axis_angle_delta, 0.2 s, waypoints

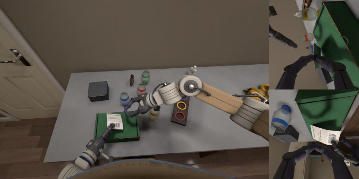R 360 16 1044, 12 70 -70, -99 17 0, 0, tips 0 -7 146, 0 7 146. L 294 86 1004, 81 -47 -36, -23 31 -92, 0, tips 0 6 145, 0 -6 146. Base. Head -4 54. Camera 86 -5 1586, 58 -4 -81, -7 -100 0

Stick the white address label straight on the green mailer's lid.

right position: 0.0 0.0 0.1; rotation: -0.81 0.48 0.34 0.6; thumb: 0.0 0.3 -0.1; index: 0.0 -0.4 -0.1
left position: -0.1 0.0 -0.1; rotation: -0.07 0.67 -0.73 0.1; thumb: 0.0 -0.5 -0.3; index: 0.0 1.0 -0.5
base: 0.0 0.0 0.0
